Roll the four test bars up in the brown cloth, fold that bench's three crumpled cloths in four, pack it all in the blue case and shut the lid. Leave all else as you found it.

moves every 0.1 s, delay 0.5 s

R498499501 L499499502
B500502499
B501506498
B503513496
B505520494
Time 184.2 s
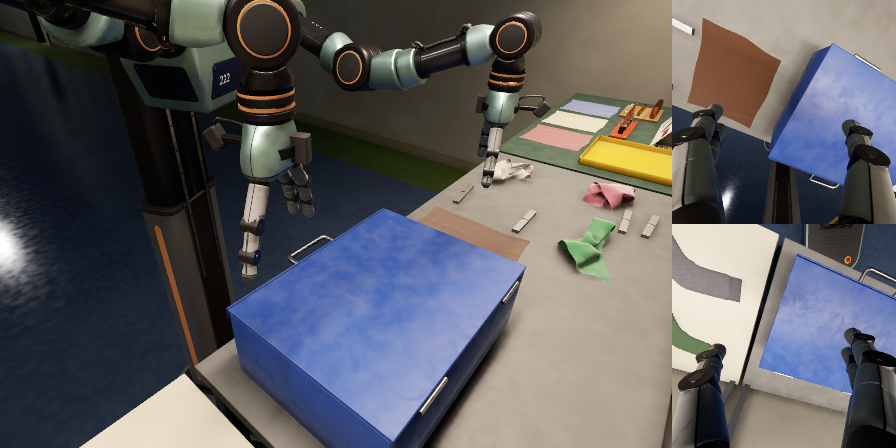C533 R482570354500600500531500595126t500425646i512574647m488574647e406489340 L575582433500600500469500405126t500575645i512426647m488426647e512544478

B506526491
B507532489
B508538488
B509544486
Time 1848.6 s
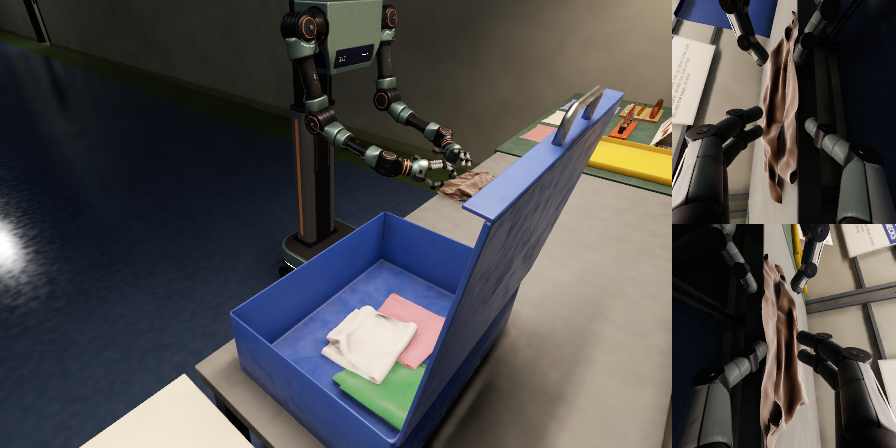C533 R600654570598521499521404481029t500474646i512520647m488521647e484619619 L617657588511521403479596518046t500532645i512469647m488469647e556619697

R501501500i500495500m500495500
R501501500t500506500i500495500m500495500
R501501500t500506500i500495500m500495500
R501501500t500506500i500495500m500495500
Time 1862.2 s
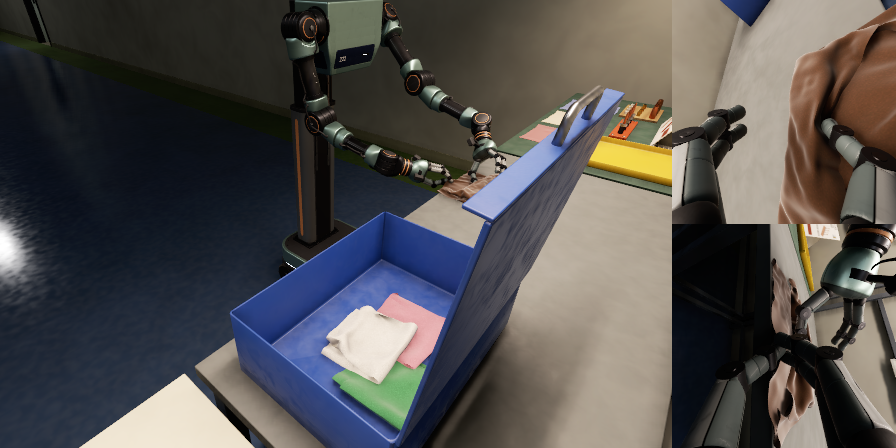C533 R600656571596526499525406477000t500494646i512497645m488502647e484619620 L628648557492550414448572547084t500551645i512450647m488450647e583594665

Re500504499 Le500504500
R499498501e500509501 L499498501e498511501
Re499514502 L499498501e497518502
Re499517502 Le496521502
Re499519502 Lt500499501e497522501
Re500520502 Le497522501
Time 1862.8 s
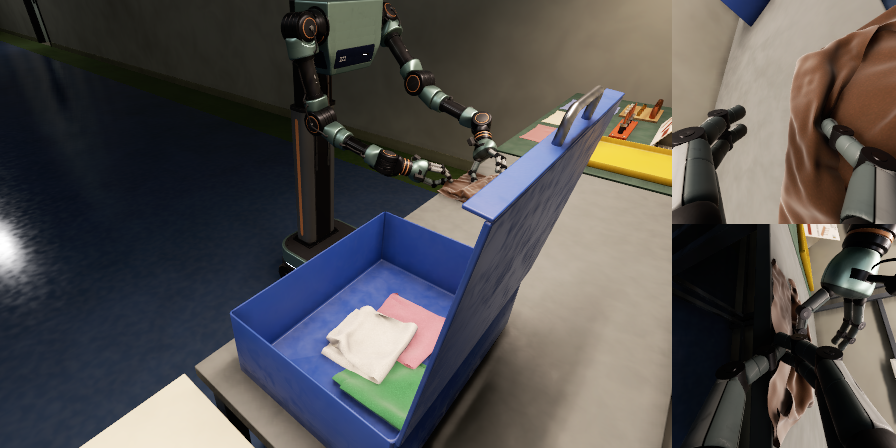C533 R600656571597526499525406477000t500494646i512497645m488502647e484619620 L628647557492550414449572547084t500551645i512450647m488450647e583595665

Re500519502 Le498521500
Re501518501 Lt500499500e499518500
R499499501e501515500 L499499500e500515499
R499500501e501512500 Le500511499
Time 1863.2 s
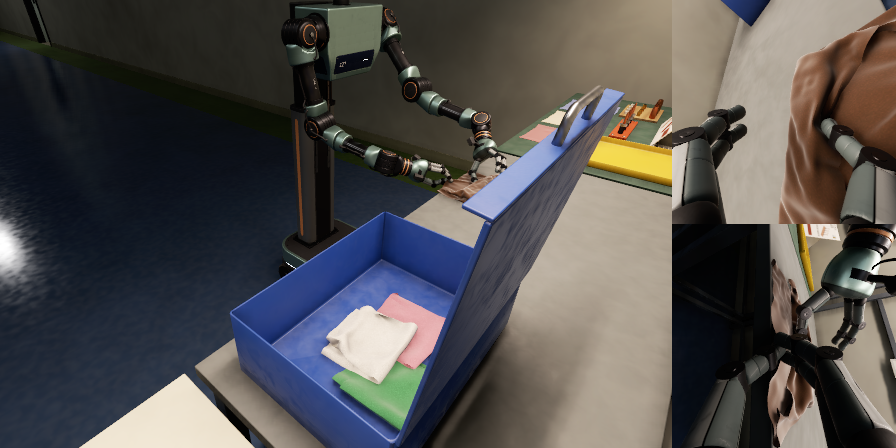C533 R600656571596526499525406477000t500494646i512497645m488502647e483626622 L628647557492550414448572547084t500551646i512450647m488450647e581603666

Re501507499
L499499501t500500499
hold
hold
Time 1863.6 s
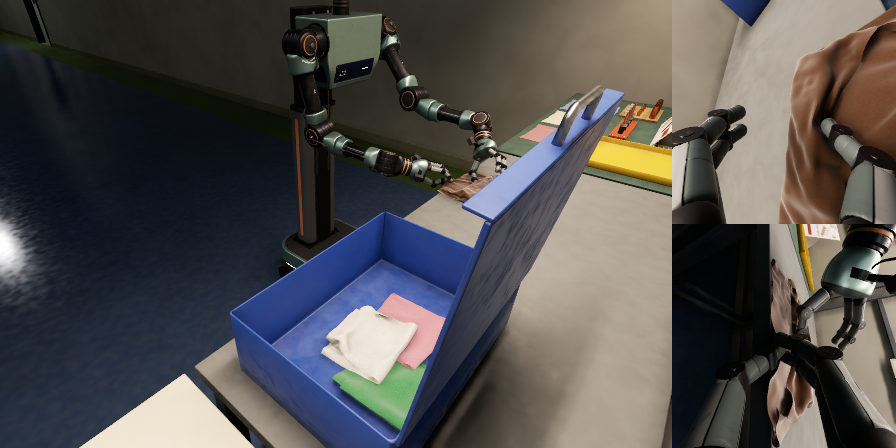C533 R600656571596526499526406477000t500494646i512497645m488502647e483634623 L628647557492550414449572547084t500551646i512450647m488450647e579612666

hold
Lt500501500
L498498503t500494501i500505500m500506500
L496494508499500499500t500488501i500512500m500512500
L494491514498500498500m500512500
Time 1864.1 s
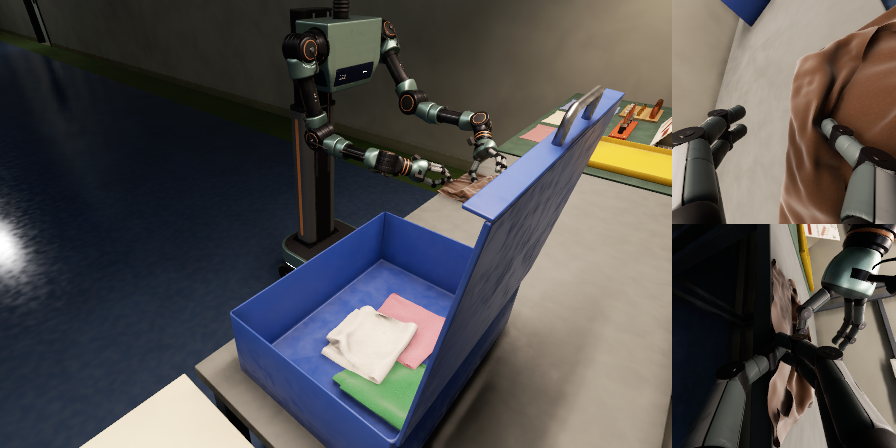C533 R600656571596526499525406477000t500494646i512497645m488502647e483635623 L628647557492550414448572546084t500551645i512450647m488450647e579614666

L493490518498500498500t500492500i500512500m500512500
L492491521498500498500i500505500m500505500
L492492526498500497500t500497500i500505500m500505500
L491494529499499497500t500496500i500503500
L490494531499499497500t500497500
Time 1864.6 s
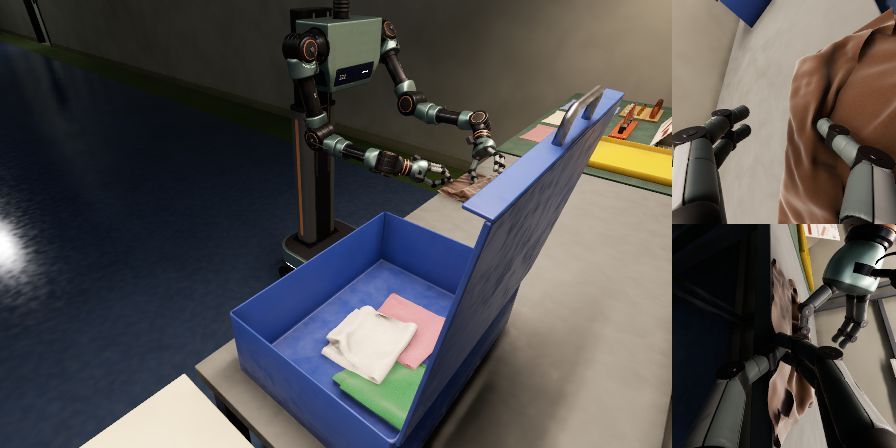C533 R600656571596526499525406477000t500494646i512497645m488502647e483635623 L627646560493549413449573546066t500542646i512459647m488459647e577617669

L489495530498499497500
L489497528498499497500t500496499i500503499m500503499
L489500525499499497500t500498500i500501500m500501500
L489504522499498497500t500499500
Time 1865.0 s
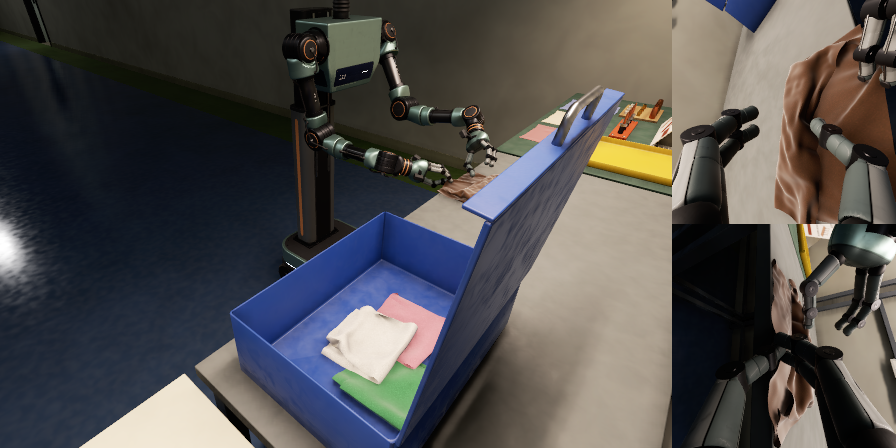C533 R600656571596526499525406477000t500494646i512497645m488502647e483635623 L624643570495548412452576544055t500537646i512465647m488466647e570625677

R500498500501500500500 L489507519499498498500
R501495499502500501500 L491510514500499499500
R502492497502500502500 L494513509
R503488496503500504500 L498514503501500501500
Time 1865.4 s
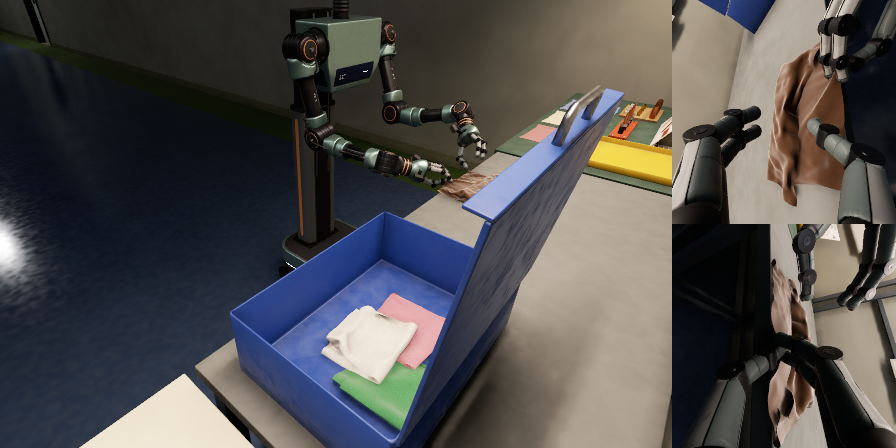C533 R600656571596526499525406477000t500494646i512497645m488502647e483635623 L620642582499546411455579541049t500534645i512468646m488468646e563631686

R505486495504500505500 L501513499502500502500
R506486495504499504500 L505508495503500503500
R505489495504499504500 L507504493504500504500
R503491496503500503500 L508502492504500504500
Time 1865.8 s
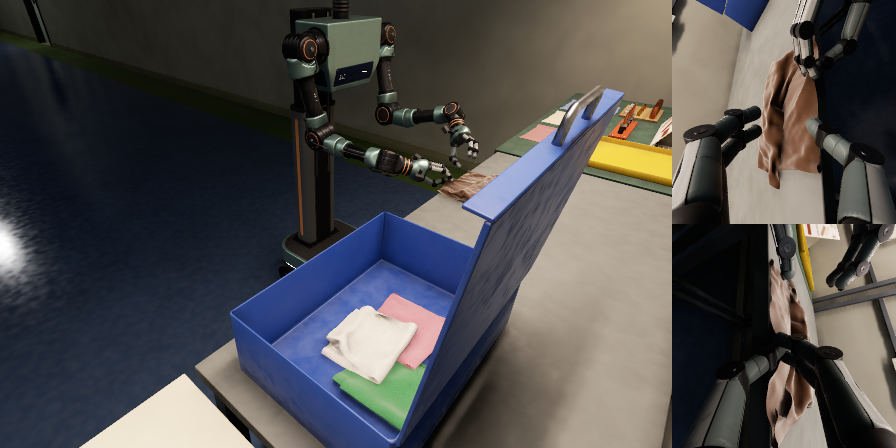C533 R600654570596528500527407475000t500494646i512498645m488502647e484635622 L616646588502546411456580540050t500534646i512467647m488467647e557634692

R502493497502501502500 L508500492503500503500
R501495499 L508499492502500502500
L508499493
L508498492501499501500
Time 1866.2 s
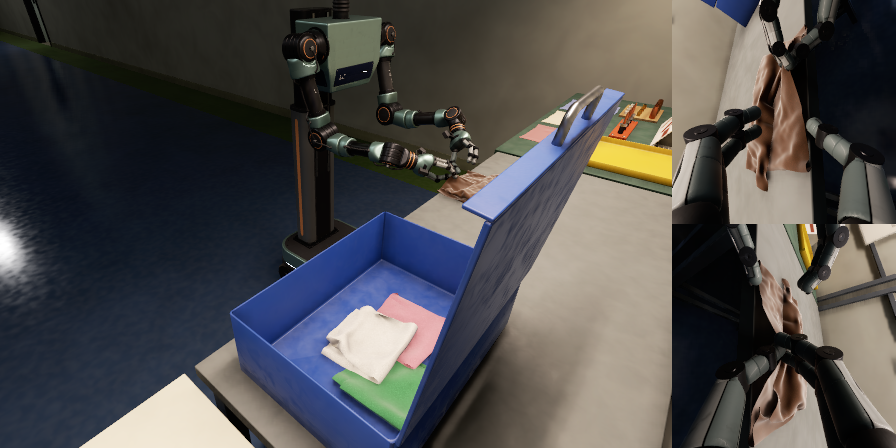C533 R602650568594534502533410470000t500494646i512498645m488502647e487634619 L618650586500549413452576543050t500534646i512467647m488467647e560633690

L508496493
L505495495500500499500
L502494498498500498500
L500495500
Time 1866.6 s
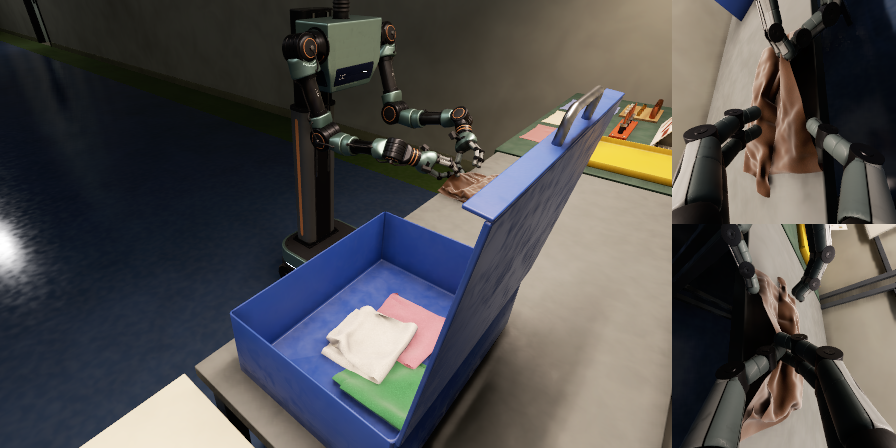C533 R603648567593536502534412468000t500494646i512498645m488502647e489634618 L622651582498552415450573546050t500534646i512467647m488467647e565630686

L499497501
hold
hold
hold
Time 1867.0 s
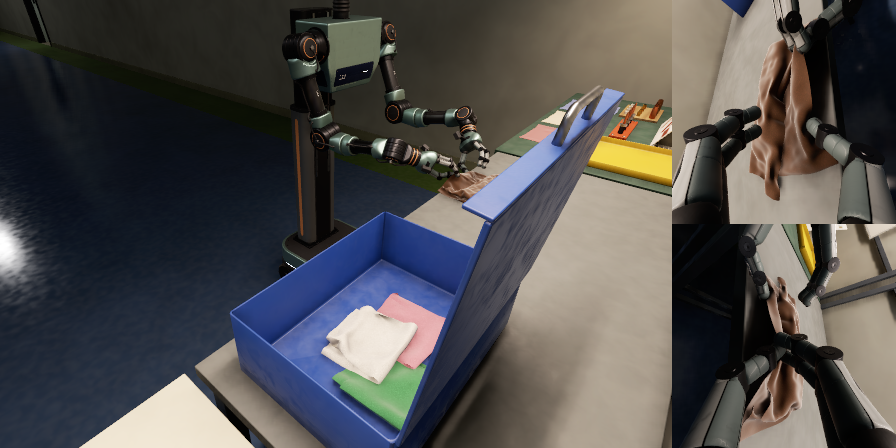C533 R603648567593536502534412468000t500494646i512498645m488502647e489634618 L625649580499552414450574545050t500534646i512467647m488467647e567629684

L498499501499500499500t500495500i500505500m500505500
L498499502499500498500
L498499502498500497500t500495500i500505500m500505500
L498499502t500494500i500506500m500505500
L497499502498500498500t500494500i500505500m500505500
L497499502498500498500t500494500i500505500m500505500
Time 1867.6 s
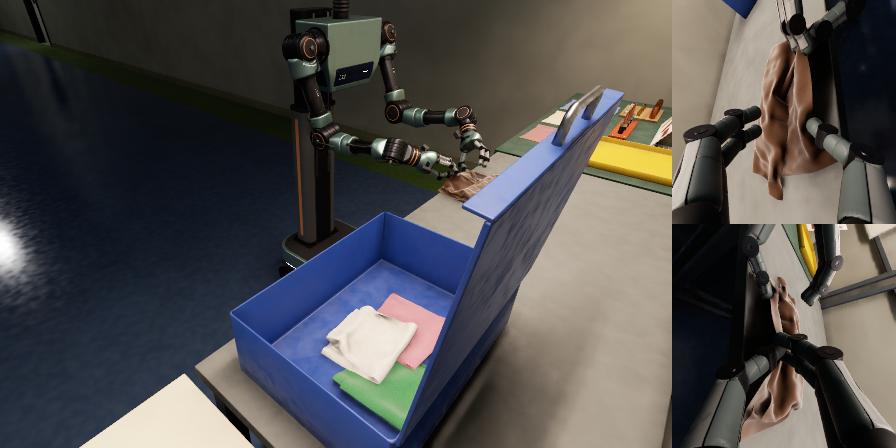C533 R603648567593535502534412468000t500494646i512498645m488502647e489634618 L625649580499551414450574544048t500533646i512468647m488468647e567629684

L497500502498500498500t500494500i500506500m500505500
L497500502498500498500t500494500i500506500m500505500
L498500502498500498500t500494500i500506500m500505500
L498500502498500498500t500494500i500506500m500505500
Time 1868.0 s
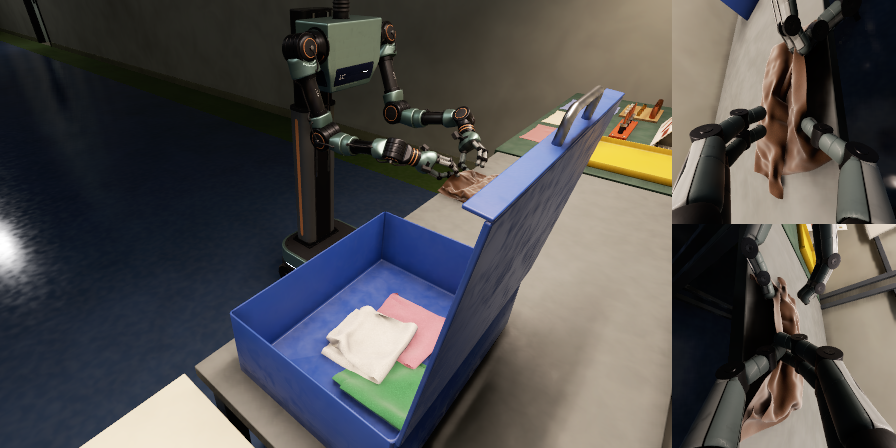C533 R603648567593535502534412468000t500494646i512498645m488502647e489634618 L624649581501549413453577543034t500526646i512475647m488474647e565630686

L498500502498500498500t500494500i500506500m500505500
L497500502498500498500t500494500i500506500m500505500
L497499502498500498500t500494500i500506500m500505500
L498500502498500498500t500494500i500506500m500505500
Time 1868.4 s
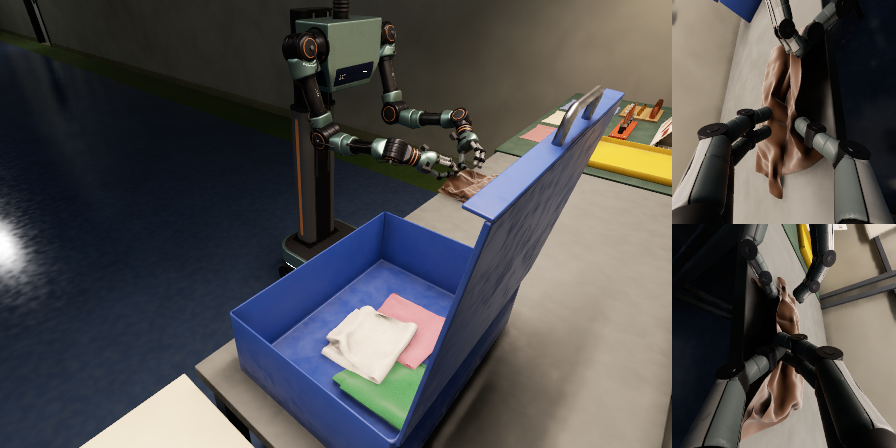C533 R603648567593535502534412468000t500494646i512498645m488502647e489634618 L623649581502546411455580541021t500519646i512481647m488480647e564631687

L498501502t500494500i500506500m500505500
L498502502t500494500i500506500m500505500
L498502502t500494500i500506500m500505500
L498501502t500494500i500506500m500505500
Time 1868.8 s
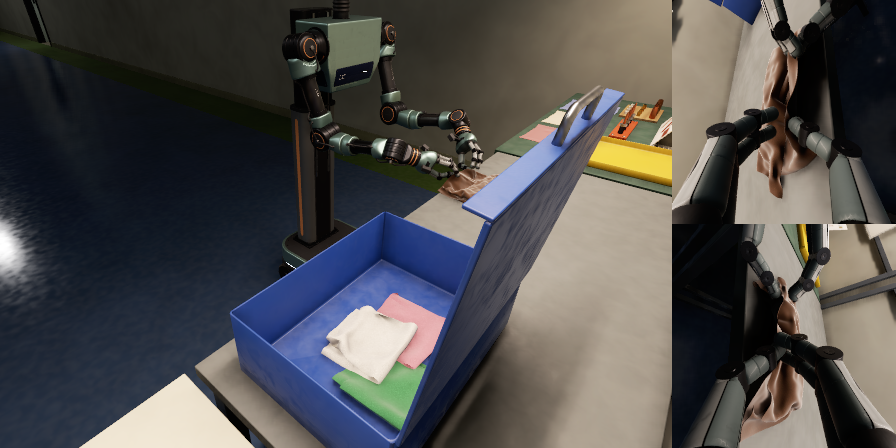C533 R603648567593535502534412468000t500494646i512498645m488502647e489634618 L622650582503544410457582538008t500512646i512488647m488486647e562632688

Li500506500m500506500
L499499501t500497499i500505499m500506500
Lm500506499
Lt500492496i500508496m500505497
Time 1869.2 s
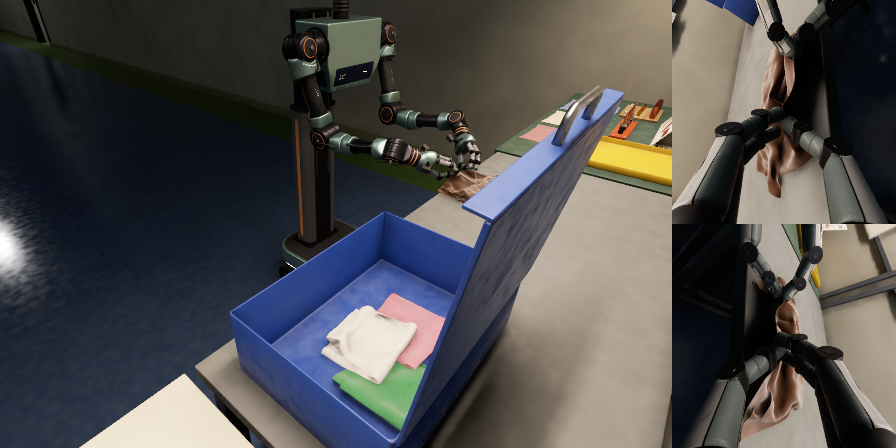C533 R603648567593535502534412468000t500494646i512498645m488502647e489634618 L622651582504543410458583537000t500505646i512494647m488491647e561632689

Lt500484491i500514493m500511494
R500498500501500501500 Lt500476485i500520489m500517490
R502496498503500503500 L501495498501500501500t500476485i500521489m500518491
R505492495504500505500 L504491496503500502500m500517491
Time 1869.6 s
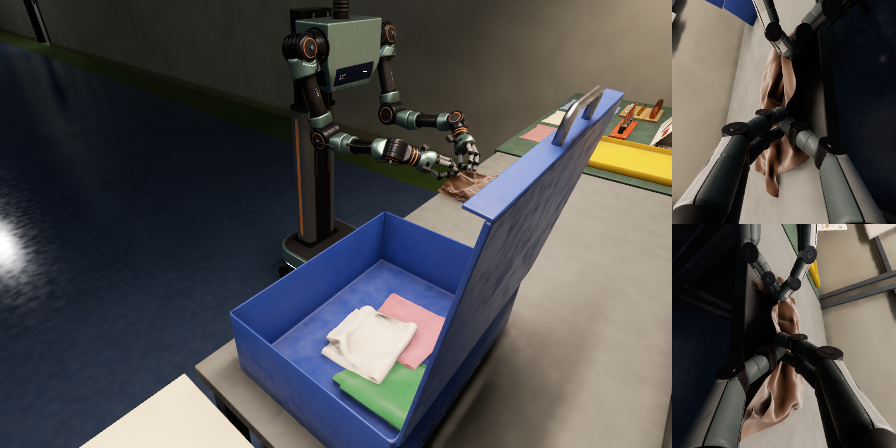C533 R603648567593535502534412468000t500494646i512498645m488502647e489634618 L622651583504543410458583537000t500504647i512496648m488496648e561632689

R507490492505500507500 L506489494503499503500
R507490492506500508500 L506490494504499503500
R507490492507501508500 L506489494504499503500
R506491493506501507500 L505489495503500503500
R504493495504501505500 L503492497502500502500
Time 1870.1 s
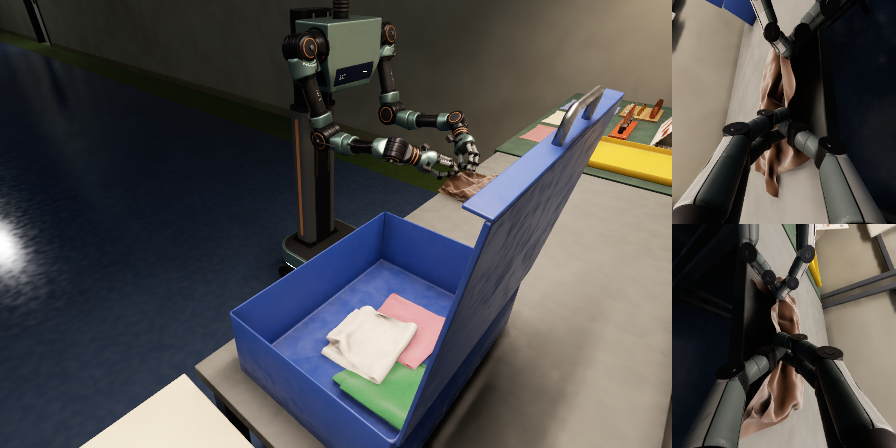C533 R604647566592538503537413466000t500494646i512498645m488502647e491633616 L622650582503544410457582538000t500500645i512499647m488498646e562632688

hold
R499498501500500500500
hold
hold
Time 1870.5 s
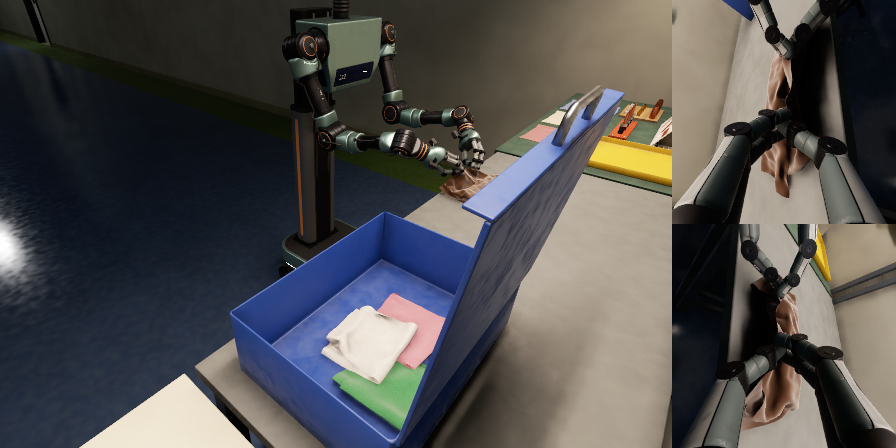C533 R607644563588547506546421458000t500494646i512498645m488502647e497630610 L625646579503549413453578542000t500500645i512500647m488498646e566629684

hold
R504498496502500502500 L504497496502500502500
R509497492503500504500 L508493492504499504500
R511496489504501506500 L511491490505499504500
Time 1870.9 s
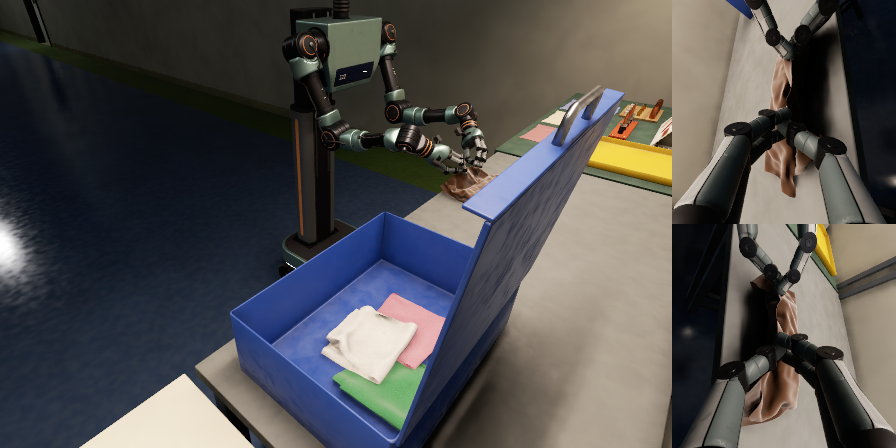C533 R608643562586550507548424456000t500494646i512498645m488502647e498629609 L626645579502550413452576543000t500500645i512500647m488498646e567629683

R510496489505501506500 L511492490506499505500
R509496489504501506500 L510494491506500505500
R510497489504501506500 L510495490505499504500
R510499490503501506500 L510498490505499504500
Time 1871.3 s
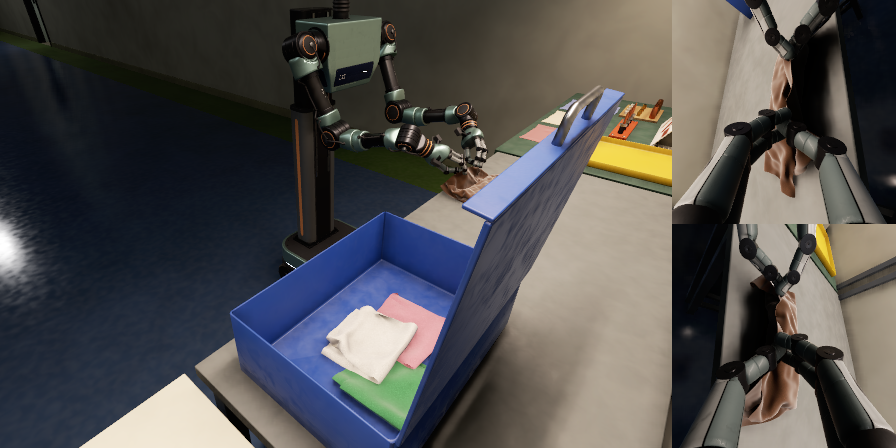C533 R609642561586551508549425455000t500494646i512498645m488502647e501627606 L627644578501551414451575544000t500500645i512500647m488498646e570627681

R510501490503501506500 L510500490505499504500
R510502490503501506500 L511501490506499504500
R510502490503501505500 L510502490506499503500
R509502491503501504500 L508502491505499503500
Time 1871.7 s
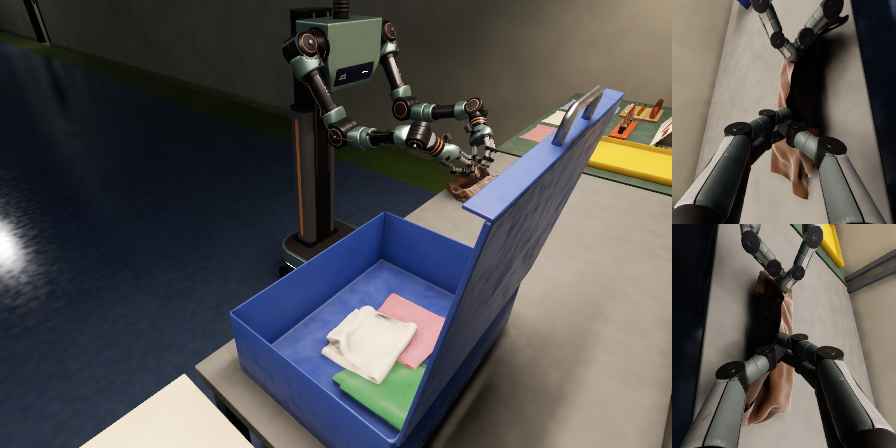C533 R614642556581558510555433450000t500494646i512498645m488502647e507622599 L631642573498558419445567550000t500500645i512500647m488498646e577621675

R508503492502501504500 L507503492504499502500
R507504494501501504500 L507504493503498502500
R506504495501501504500 L506505494503499501500
R506504495501501503500 L505505495503499501500
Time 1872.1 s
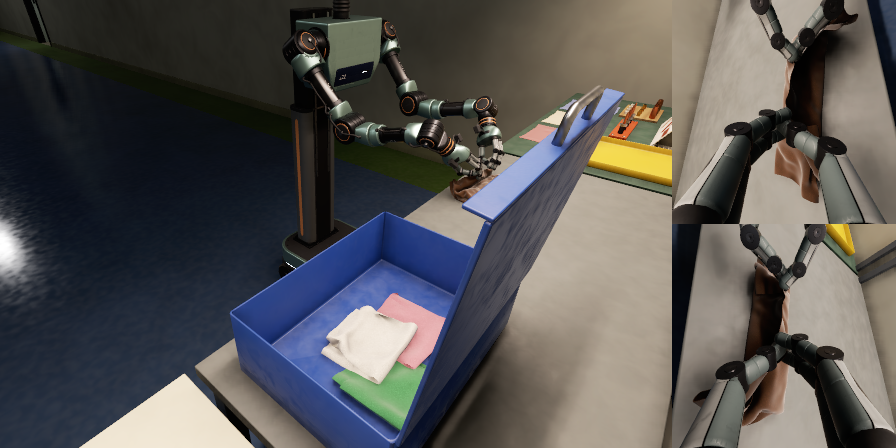C533 R618643551576564512559440446000t500494646i512498645m488502647e513615593 L636643569495564424441560554000t500500645i512500647m488498646e583613669

R505504494501501503500 L505504495503499501500
R504504495500501502500 L505503495
R504502496500501501500 L504501496501499500500
R503501498499501501500 L503501498i500517490
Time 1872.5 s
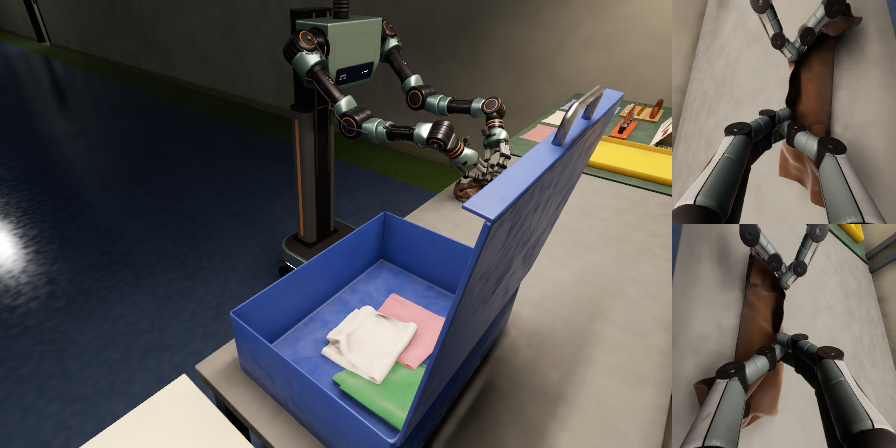C533 R622645548572568513562445444000t500494646i512498645m488502647e518609589 L640645565494568427438554556000t500500645i512500646m488498646e587606665

R503500497 L502501498501500499500
R502500498 L502500498501500499500
R502500497 L502500498t500505501i500496500m500498501
L501500499
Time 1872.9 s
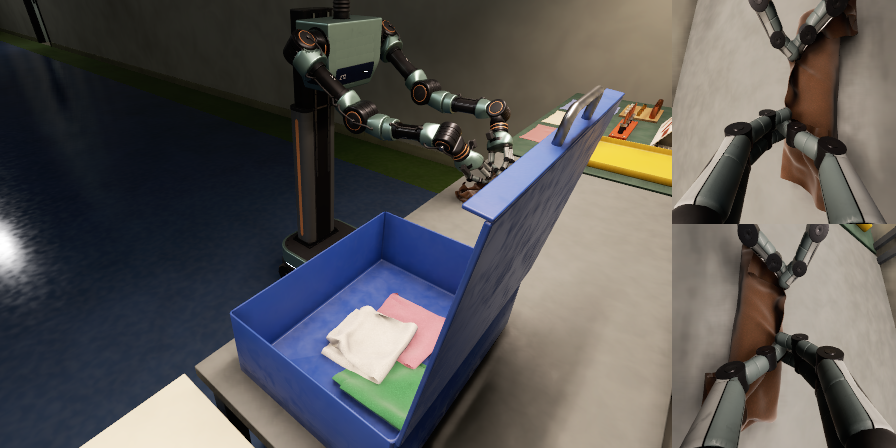C533 R625647545569571513563448442000t500494646i512498645m488502647e521603586 L642647563494571430437552557000t500500645i512500646m488498646e591600662

hold
Li500498500
L498498502t500499499i500500499m500502499
Lt500501500i500499500m500501499
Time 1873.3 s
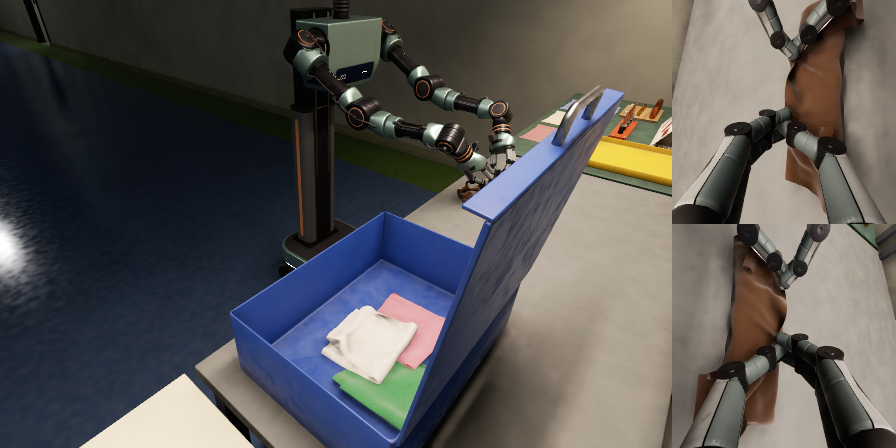C533 R626648544569571512564448442000t500494646i512498645m488502647e522600585 L644648561495572431437551558000t500500645i512500646m488497646e593596660

R499499501
Lt500501500
L497498501m500501500
hold
Lm500502500
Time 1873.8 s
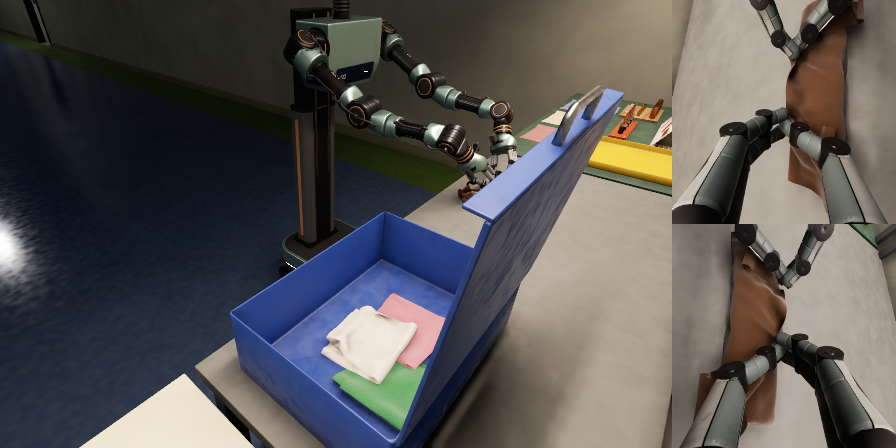C533 R627648544569571512563448442000t500494646i512498645m488502647e522600585 L644649561495572431437551558000t500503644i512497646m488496646e593595659

Lt500501500
Lm500501499
Li500498500
hold
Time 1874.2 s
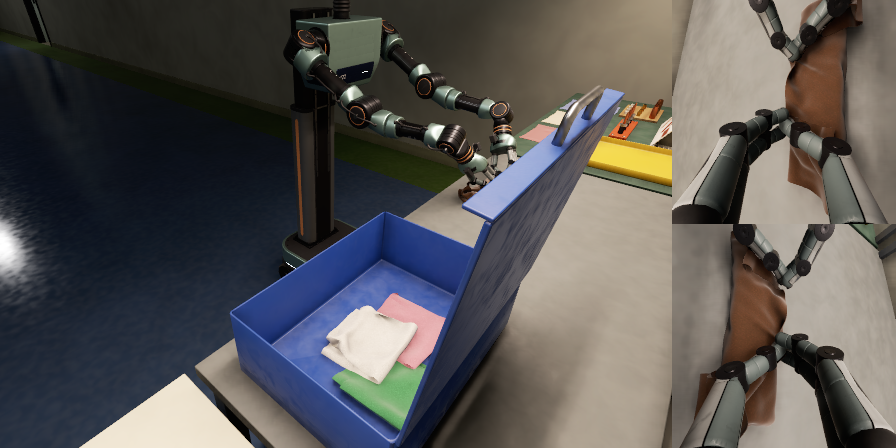C533 R627648543569571512563448442000t500494646i512498645m488502647e522599585 L644648561495572431437551558000t500503644i512497646m488496646e593595659

L499498502t500501500i500498500
L499494503t500507501i500493502m500495501
L500488504t500520502i500480503m500483502
L499486505t500525501i500472501m500474501
L499487505t500523500i500476500m500477500
L499490508501500501500i500486499
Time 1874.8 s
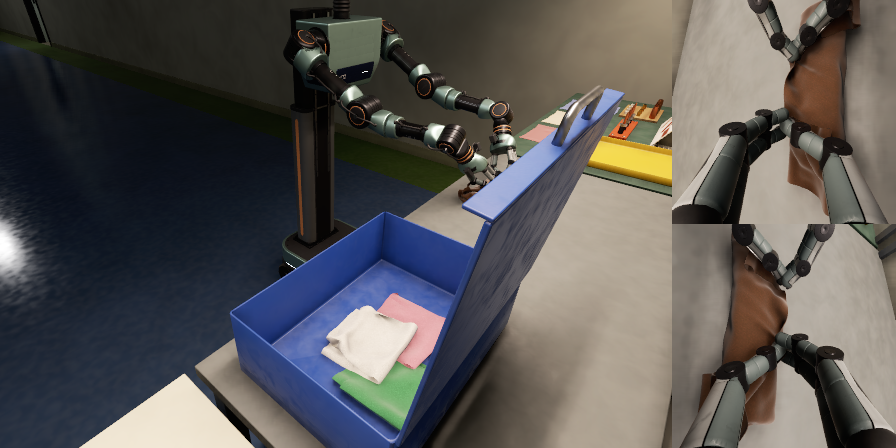C533 R627648543569571512563448442000t500494646i512498645m488502647e522600585 L644649561495572431437551558000t500504644i512497646m488496646e593595659

L498492511502500502500t500506500
L497494514502500503500m500498500
L497495515502500504500i500500499
L497495516502500504500i500501500
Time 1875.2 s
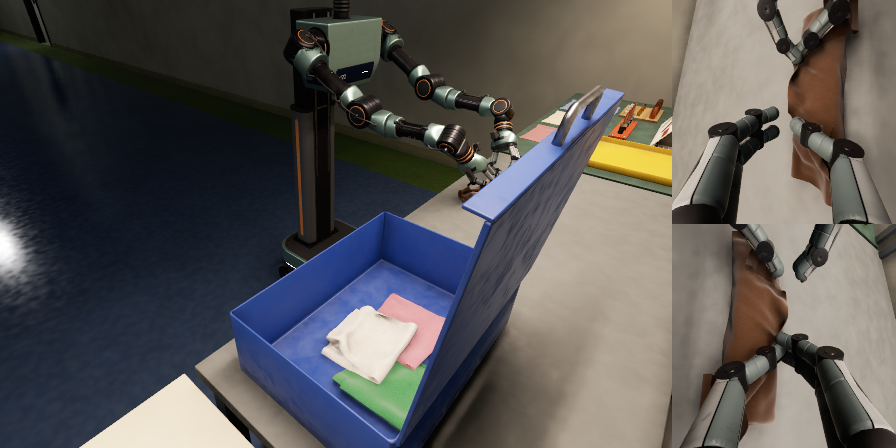C533 R627648544569571512563448442000t500494646i512498645m488502647e522600585 L644645562495572431437551558028t500523646i512477648m488479647e592598661

L497495515502501503500
L497497510501501502500t500499500i500501500
hold
hold
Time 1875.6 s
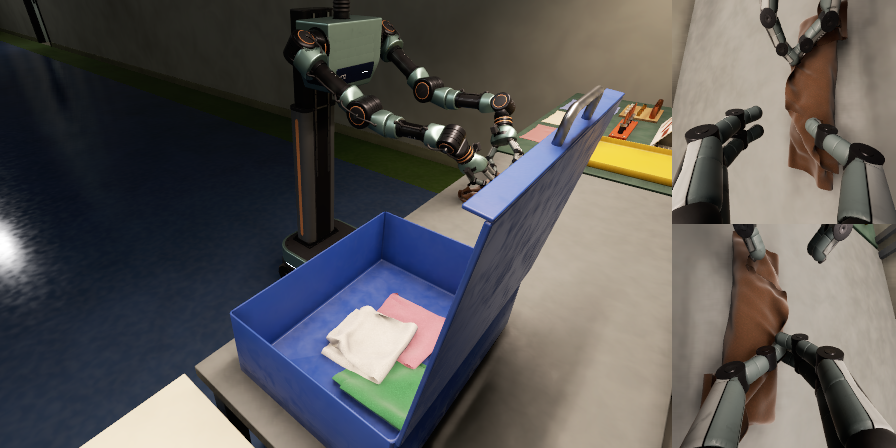C533 R627649543569571512563448442000t500494646i512498645m488502647e522600585 L644642566493573432435548559047t500533645i512468647m488469647e592601663

L499498501
hold
hold
L499499501
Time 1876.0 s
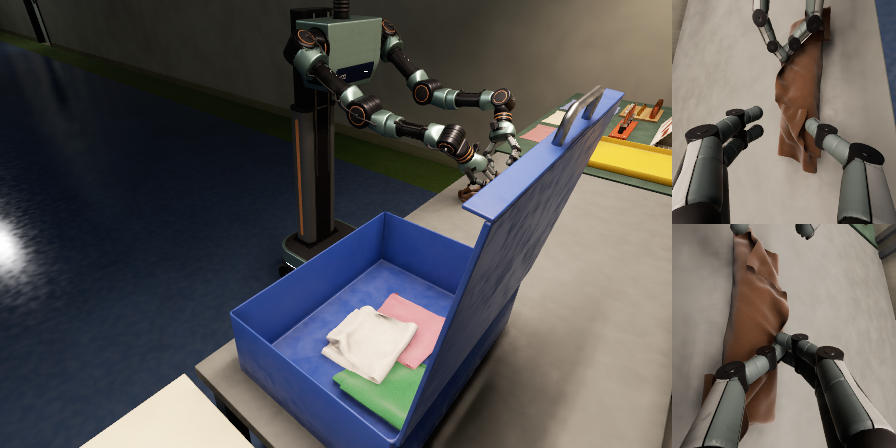C533 R627648544569571512563448442000t500494646i512498645m488502647e522599585 L643641571489574434433544560046t500532645i512469647m488469647e592603665

hold
hold
hold
hold
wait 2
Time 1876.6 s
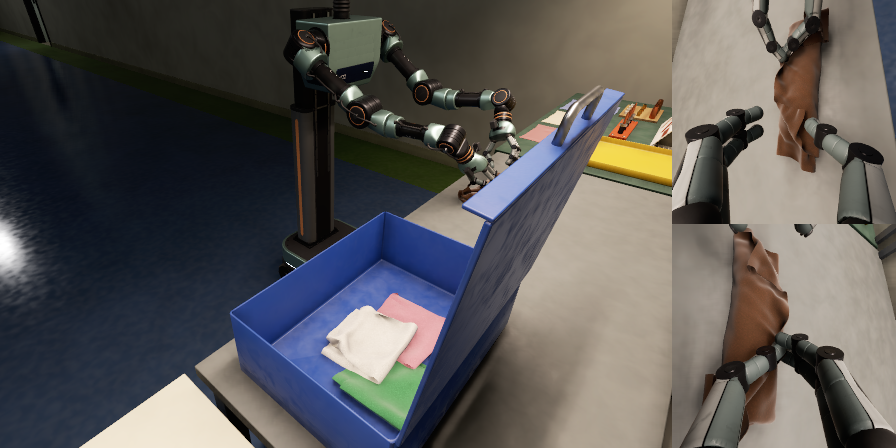C533 R627648543569571512563448442000t500494646i512498645m488502647e522599585 L643641571489574434433544560045t500532645i512469647m488469647e592603665

hold
hold
hold
hold
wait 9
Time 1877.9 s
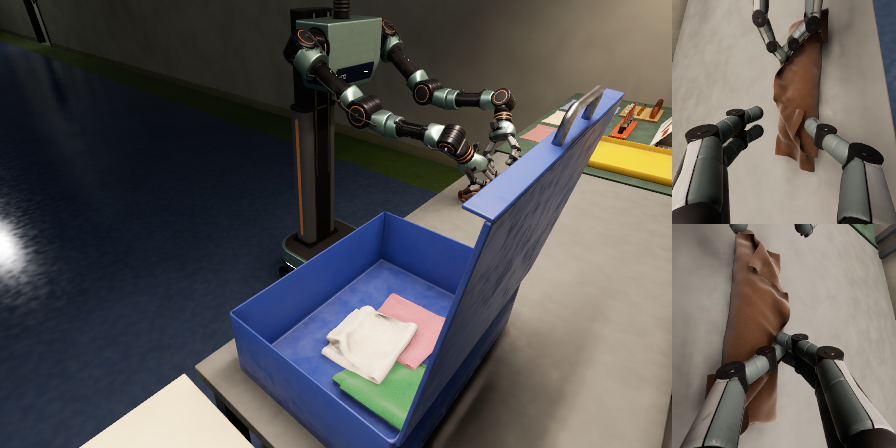C533 R627648544569571512563448442000t500494646i512498645m488502647e522599585 L643641571489574434433544560045t500532645i512469647m488469647e592603665

hold
hold
hold
hold
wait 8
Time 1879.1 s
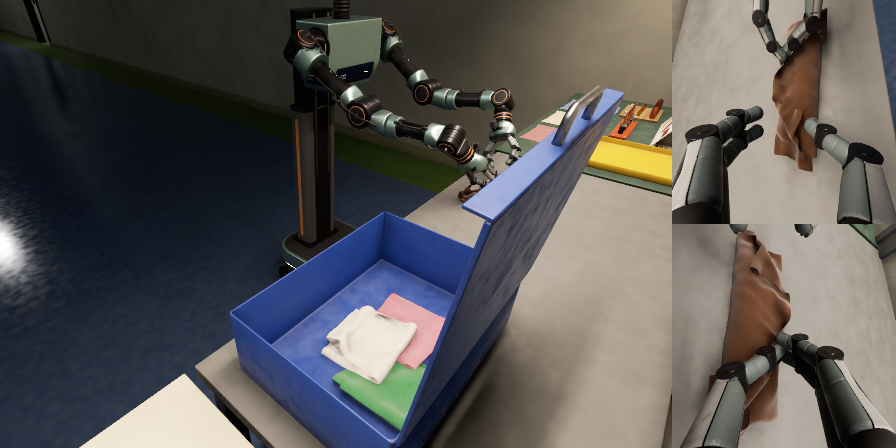C533 R627648544569571512563448442000t500494646i512498645m488502647e522599585 L643641571489574434433544560045t500532645i512469647m488469647e592603665

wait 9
L498499501
R497499503 L497499502 B502500500
R495499504 L496499504 B504500500
R494499505 L495499505 B506500500
R494499506 L494500506 B508500500
R492499508 L492498507 B510500500
R491499509 L490499508 B511500500
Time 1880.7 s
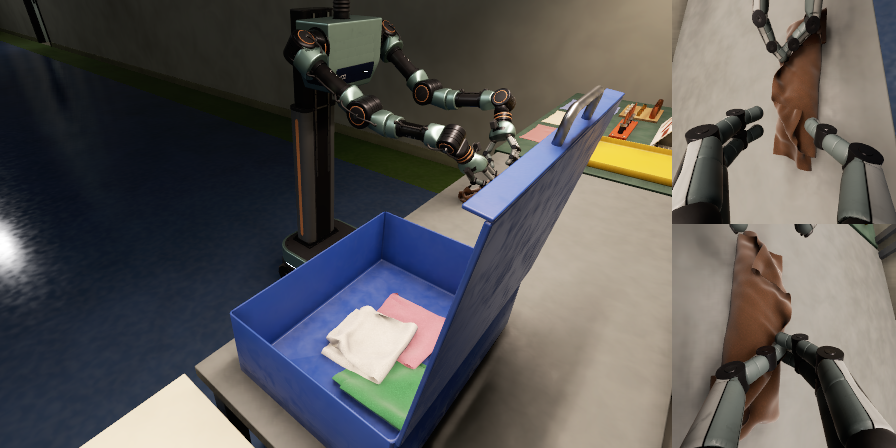C533 R627648544569571512563448442000t500494646i512498645m488502647e522600585 L643641571489574434433544560045t500532645i512469647m488469647e592603665

R489498509 L489499509 B513500500
R488498510 L488499510 B514500500
R488499510 L488499511 B515500500
R488500511 L488499511 B516500500
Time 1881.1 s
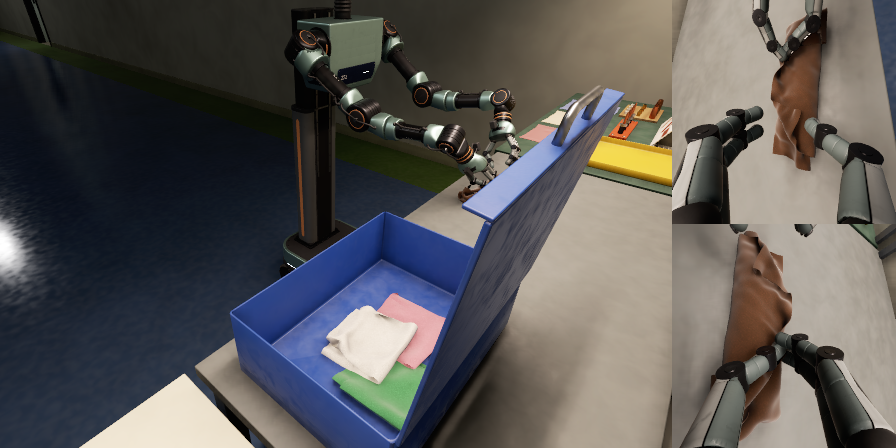C533 R627648544569571512563448442000t500494646i512498645m488502647e522605585 L643641571489574434433544560045t500532645i512469647m488469647e592607665

R487499512 L487499511 B516500500
R487499512 L486499512 B517500500
R487499512 L487499512 B516500500
R488498512 L487499511 B516500500
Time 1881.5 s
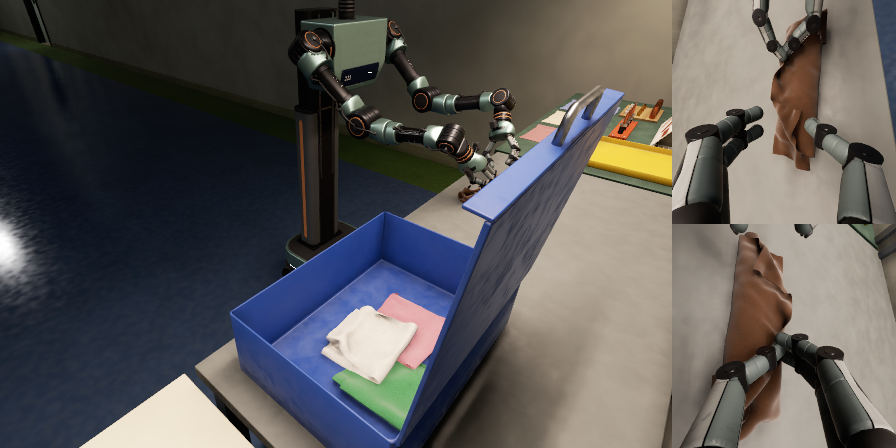C533 R626648544569571512563448442000t500494646i512498645m488502647e523612586 L643641571489574434433544560045t500532645i512469647m488469647e592613664

R488499511 L488499510 B516500501
R488499511 L488499511 B516500501
R489500510 L489499511 B515500500
R490499509 L490500509 B513500500
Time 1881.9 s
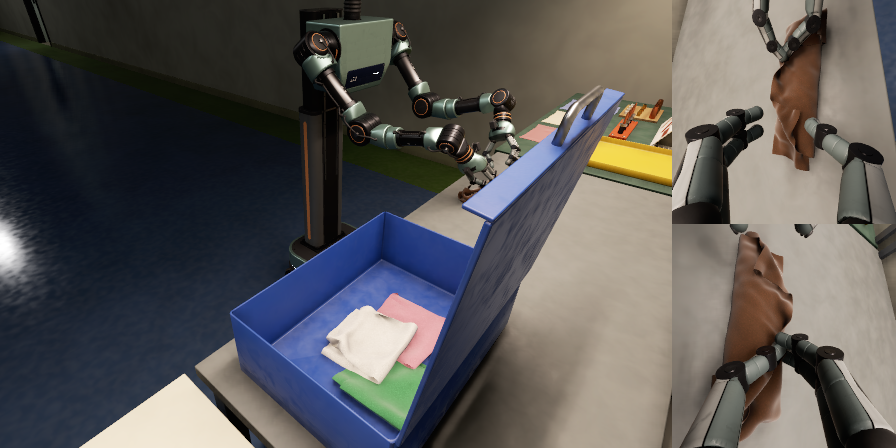C533 R626648544569571512563448442000t500494646i512498645m488502647e524617586 L643641571489574434433544560045t500532645i512469647m488469647e593618663

R490498508 L490499508 B511500500
R492499507 L492499507 B509500500
R493499507 L493498507 B508500500
R495499505 L495498505 B507500500
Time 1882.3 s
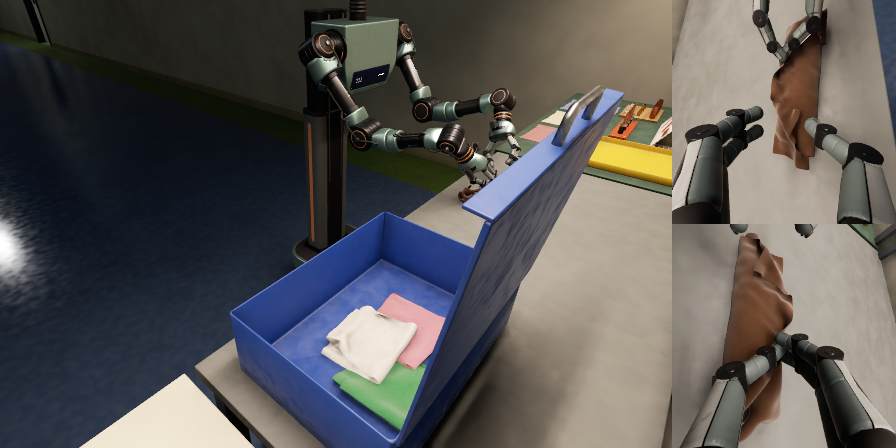C533 R627648544569571512563448443000t500494646i512498645m488502647e525622586 L643641571490574434433544560045t500532645i512469647m488469647e594622661

R496499504 L496500503 B505500500
L497500502
hold
hold
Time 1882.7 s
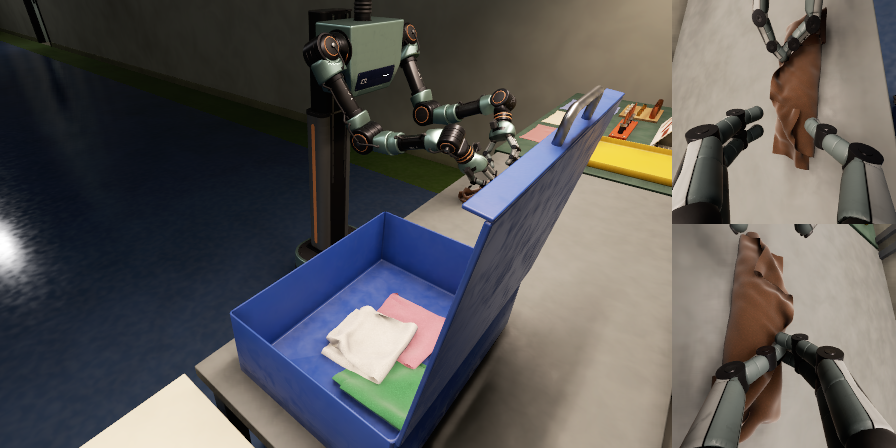C533 R627648544569571512563448443000t500494646i512498645m488502647e526624587 L643641571490574434433544560045t500532645i512469647m488469647e594624661

hold
L500499500
hold
hold
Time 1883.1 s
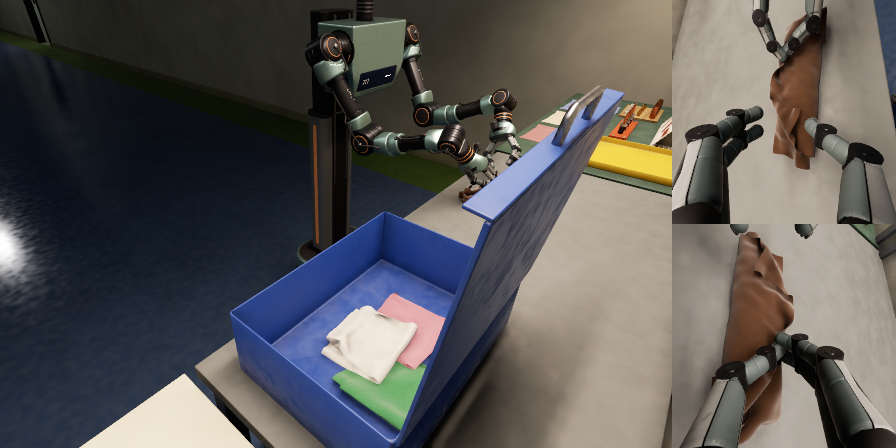C533 R627649544569571512564448443000t500494646i512498645m488502647e527625587 L643641571489574434433544560045t500532645i512469647m488469647e594625660

hold
hold
hold
hold
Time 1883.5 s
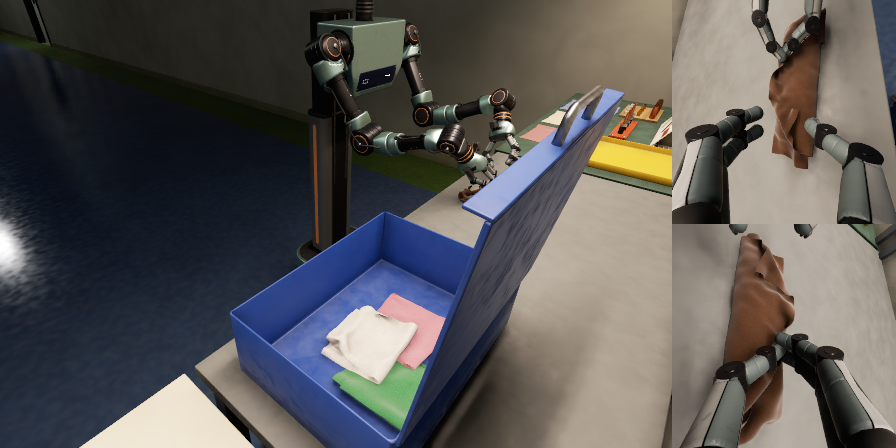C533 R627648544569571512564448443000t500494646i512498645m488502647e527625587 L643641571489574434433544560045t500532645i512469647m488469647e594625660

L497503498502500500500t500495500i500505500m500505500
L494507496503499500500
L493508496503499500500t500495500i500505500m500505500
L495509497503499500500t500498500i500501500m500501500
L498507498t500494499i500505499m500505499
L500506498t500497500i500503500m500503500
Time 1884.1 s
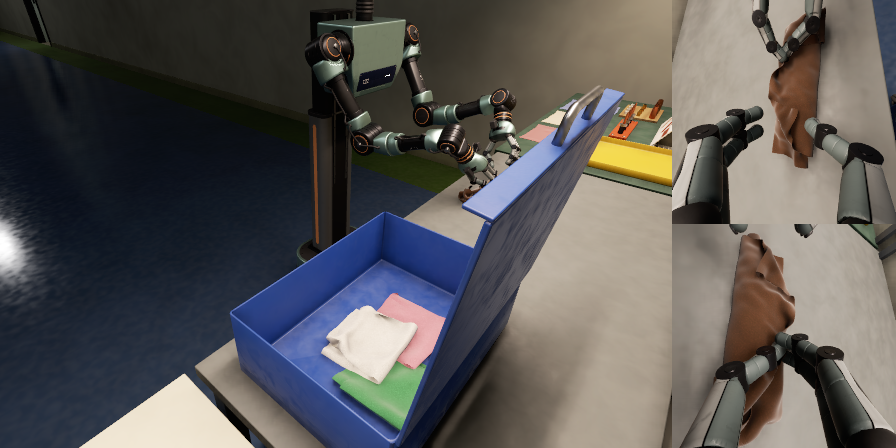C533 R627648544569571512564448443000t500494646i512498645m488502647e527625587 L643641571489575435433543561044t500531645i512470647m488470647e594624660

L501505499t500494499i500505499m500506499
L502504499t500500501i500500501m500501500
L504502498
L505499497
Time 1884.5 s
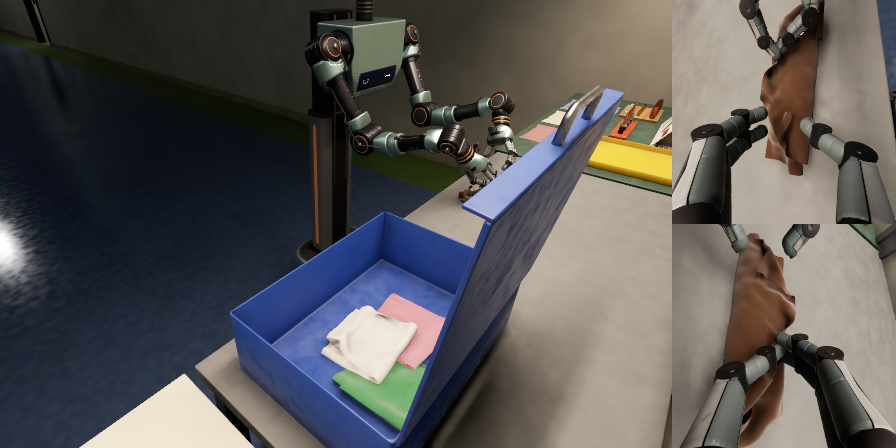C533 R627648544569571512564448443000t500494646i512498645m488502647e527625587 L641645569490577437432541561034t500526645i512475646m488475647e592624658

L505499497t500501500
L506499497
L506499497
L505499497
